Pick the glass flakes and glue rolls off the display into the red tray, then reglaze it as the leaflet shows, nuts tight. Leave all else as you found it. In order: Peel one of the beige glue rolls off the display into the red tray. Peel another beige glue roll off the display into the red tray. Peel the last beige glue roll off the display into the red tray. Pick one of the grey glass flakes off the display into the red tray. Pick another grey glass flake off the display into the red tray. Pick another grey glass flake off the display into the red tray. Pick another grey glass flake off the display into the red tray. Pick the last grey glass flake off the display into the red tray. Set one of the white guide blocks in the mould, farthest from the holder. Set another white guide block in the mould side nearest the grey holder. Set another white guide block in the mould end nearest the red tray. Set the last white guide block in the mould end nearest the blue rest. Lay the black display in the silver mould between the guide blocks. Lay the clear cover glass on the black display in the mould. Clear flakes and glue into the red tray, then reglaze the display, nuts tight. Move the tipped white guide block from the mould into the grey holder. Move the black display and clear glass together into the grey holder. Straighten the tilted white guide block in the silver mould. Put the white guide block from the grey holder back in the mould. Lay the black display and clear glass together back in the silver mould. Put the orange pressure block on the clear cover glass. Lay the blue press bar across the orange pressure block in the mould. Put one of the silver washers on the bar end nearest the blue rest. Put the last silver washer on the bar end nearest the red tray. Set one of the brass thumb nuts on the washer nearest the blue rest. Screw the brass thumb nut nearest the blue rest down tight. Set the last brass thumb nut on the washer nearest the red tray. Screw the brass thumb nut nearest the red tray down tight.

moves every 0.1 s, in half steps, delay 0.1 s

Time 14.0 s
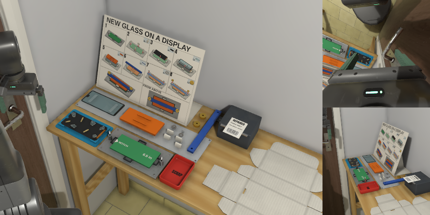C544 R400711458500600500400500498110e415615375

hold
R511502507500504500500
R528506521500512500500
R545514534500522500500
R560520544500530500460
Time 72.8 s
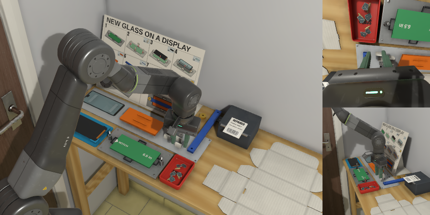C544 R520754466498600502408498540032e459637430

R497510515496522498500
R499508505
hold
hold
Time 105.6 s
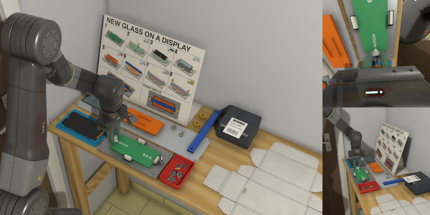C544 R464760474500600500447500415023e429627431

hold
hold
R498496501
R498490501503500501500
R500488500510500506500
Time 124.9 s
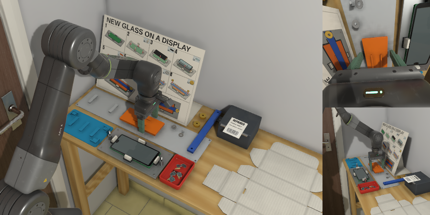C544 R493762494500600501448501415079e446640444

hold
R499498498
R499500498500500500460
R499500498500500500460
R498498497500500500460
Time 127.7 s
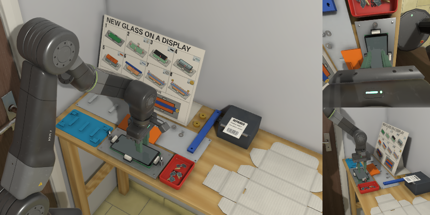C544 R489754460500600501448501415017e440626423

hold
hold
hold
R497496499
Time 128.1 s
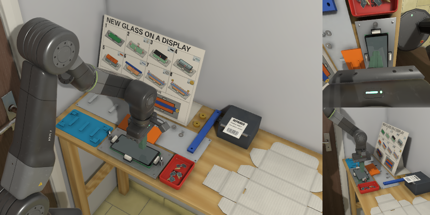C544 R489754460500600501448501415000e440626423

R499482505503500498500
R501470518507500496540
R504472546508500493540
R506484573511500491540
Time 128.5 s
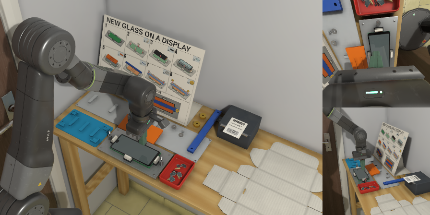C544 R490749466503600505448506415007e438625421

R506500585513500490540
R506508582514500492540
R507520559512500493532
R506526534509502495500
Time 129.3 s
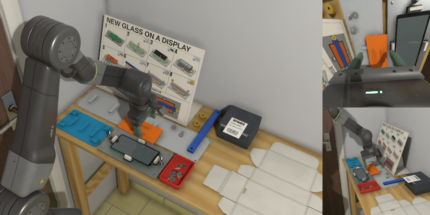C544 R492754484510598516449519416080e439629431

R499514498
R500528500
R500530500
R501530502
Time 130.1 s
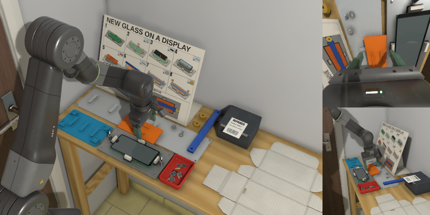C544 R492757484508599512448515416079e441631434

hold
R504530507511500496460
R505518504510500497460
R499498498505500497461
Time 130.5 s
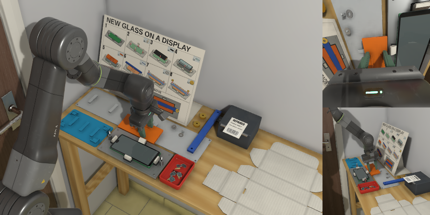C544 R492761485509598515448517416039e442633435

hold
hold
hold
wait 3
R499498498502500499540
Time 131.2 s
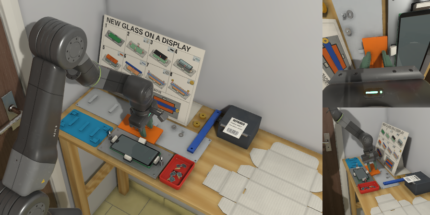C544 R492761485510598516449518416032e442632435

R499498498500500500540
R499498498500500500540
R497498499500500500540
hold
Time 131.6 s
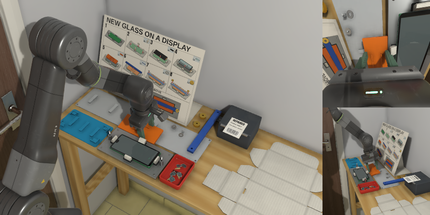C544 R493760486510598517449520416069e442632435

hold
hold
hold
R491508489
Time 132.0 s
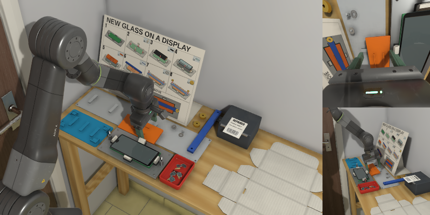C544 R493760486510598516449519416077e442632434

R490494487
R483478487
R458468504
R439466526
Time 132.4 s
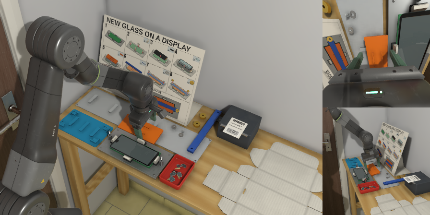C544 R490756485510598515449518416080e438630432

R440484533
R453502527
R472506516
hold
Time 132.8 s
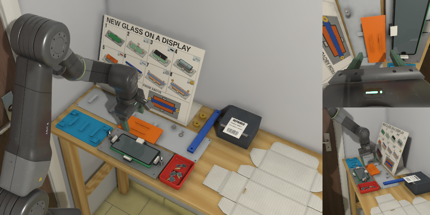C544 R479754491510598515448518416080e433629433

hold
hold
hold
R503514501
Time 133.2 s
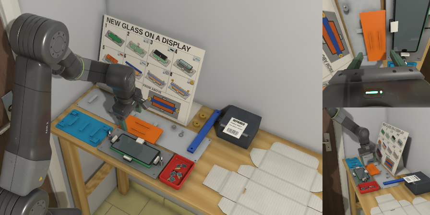C544 R478754491510598516448518416080e433629433

R505528504
R505532504499500498500
R503524501
R500514500
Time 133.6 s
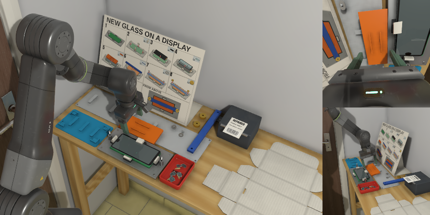C544 R480760492510598515449518416080e435632438

hold
R499502498502500499500
R499502498502500499460
R499502498502500499460
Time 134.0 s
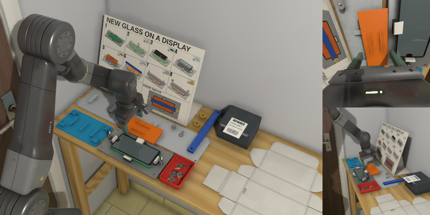C544 R480761492510598515449519416080e435632438

R500502500500500500460
hold
R499502498502500499460
R499500498502500499460
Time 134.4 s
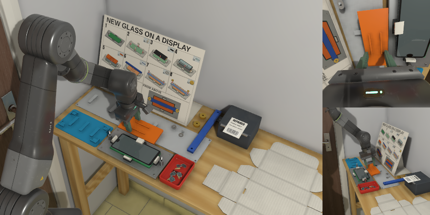C544 R480761493510598516449519416032e435632438

R499500498500500500490
R499500498500500500490
R499500498500500500490
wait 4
R499500498500500500510
R499500498500500500507
hold
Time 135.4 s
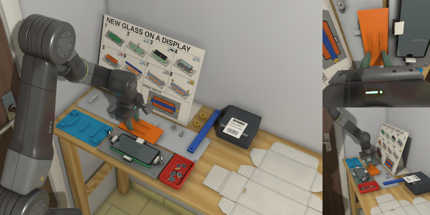C544 R480761493510598515449518416032e436632438

hold
hold
hold
R498494497502504499500
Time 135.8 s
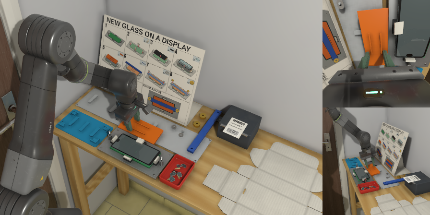C544 R480761492510598515449518416039e436632438

R497480495503510501500
R496468489506526503500
R498464480512548505500
R500468472516560507493
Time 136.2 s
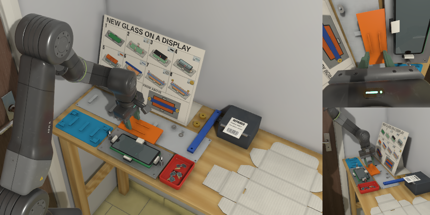C544 R479756491511598518437520425039e433629433

R504476463515564510500
R508484458516566512500
R510490457517566513500
R509494456517566513500
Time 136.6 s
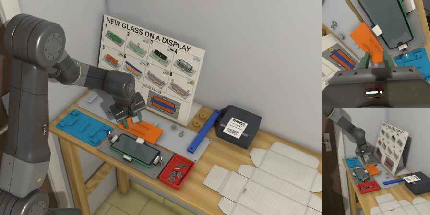C544 R481752483514596523408521467039e432625424

R509498456517566513500
R510498457518564515500
R511500456519564517500
R510504462518558515500
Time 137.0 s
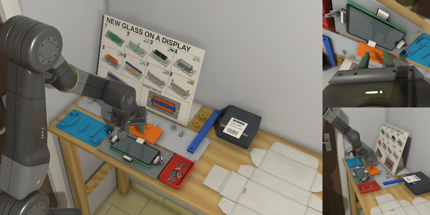C544 R483752474516594529402511518032e432622418

R508508474514548513500
R504510486510532508500
hold
R499500498500502500500
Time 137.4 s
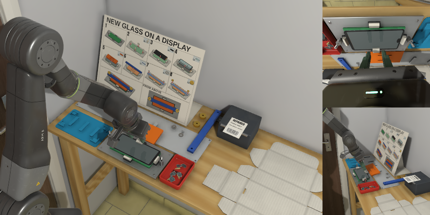C544 R485753469518593533412500548032e433622417

hold
hold
R500512504
R502524508
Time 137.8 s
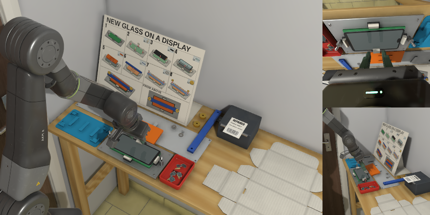C544 R485753469518593533412500548032e434623418

R505526509498498501500
R504520507
R503512505
R499506503
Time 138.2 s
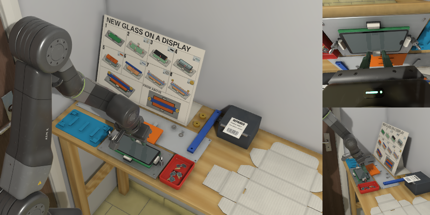C544 R486759471517593532412500547032e437625423

hold
hold
R499500498500500500467
hold
hold
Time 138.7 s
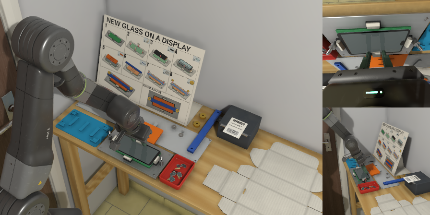C544 R486760471517593532412500547032e438626423

hold
hold
hold
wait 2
R497488495502504503500
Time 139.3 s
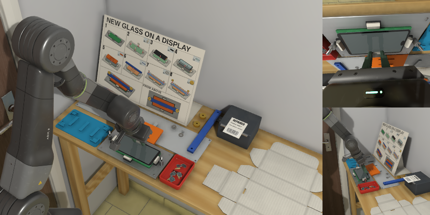C544 R486760471517593532412500547023e438626423

R495478491503508510500
R499476491506514518500
R507478492505520525500
R512482493505524529500
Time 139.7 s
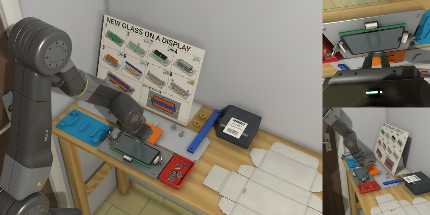C544 R487755469509594534418487556023e438624418

R518486494505524529500
R520492495505524529500
R523494496504524530500
R524498498502524531500
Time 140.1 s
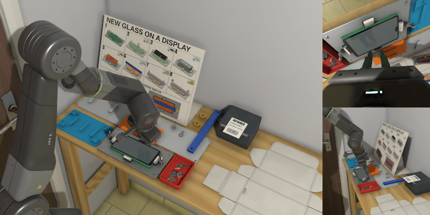C544 R491753468494593537435468569023e445625417

R522498499502524531500
R521500497499524531500
R521498497499524531500
R522500499498524532500
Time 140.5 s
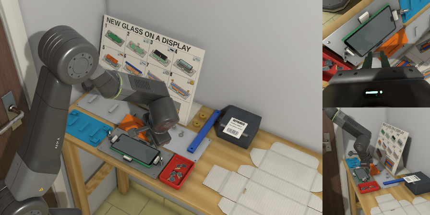C544 R497753468479589540459455579023e454629418

R522500499498522532500
R522500499497522530500
R522500499495522531500
R522500499493522532500
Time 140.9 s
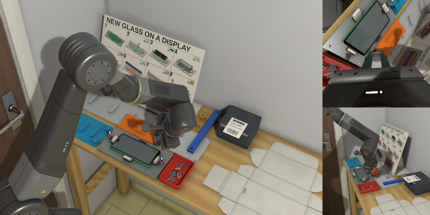C544 R502753468465584542484451586023e463635419

R522500499493520532500
R522500499493520532500
R522502501493520532500
R522504501490518531500
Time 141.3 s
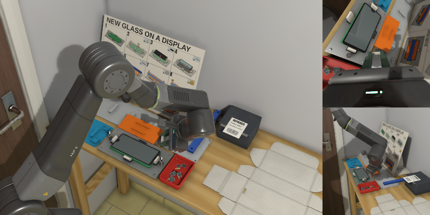C544 R507754468452576543510456589023e473642421

R521506504489518532500
R519508505489518532500
R516510507489518532500
R509512511489518532500
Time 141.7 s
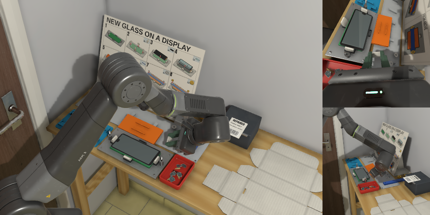C544 R512756469440567544532469590023e482651422

R498516513487516533500
R489516513486514531500
R486514513486514531500
R485510511487512529500
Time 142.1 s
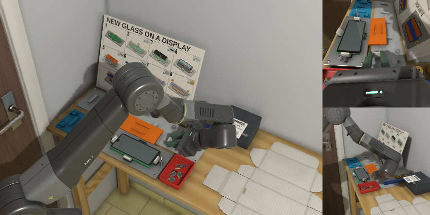C544 R511759472430556545547489587023e489659425

R486510508487510526500
R484508509493506516500
R485506506498502504511
R490502503500500500500
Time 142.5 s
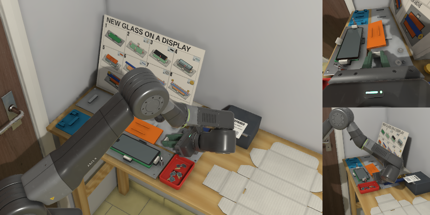C544 R508761474426550545552500585023e491663427

R496500500
hold
hold
hold
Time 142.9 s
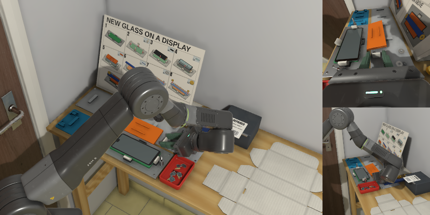C544 R508762475426549545552500585034e491663427

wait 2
R511490491
R523482484499500498500
R527478479494500490500
R526476478489500481500
R526470473485500474500
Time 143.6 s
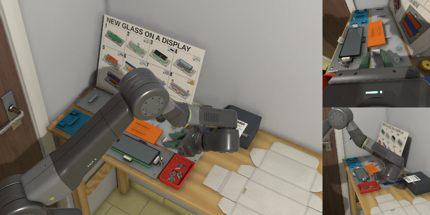C544 R513758471428555543552500585034e489659425

R521466469483500471540
R501464467481500467540
R478468466479498468540
R460476475479498468540
